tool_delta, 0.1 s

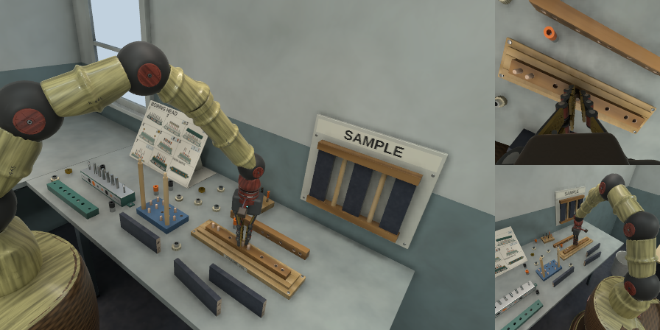R 52 744 844, 0 100 0, 98 0 -17, 9. Base. Camera 812, 4 48 88, 100 -9 0

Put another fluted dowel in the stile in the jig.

R500500500500500500515 B500500500
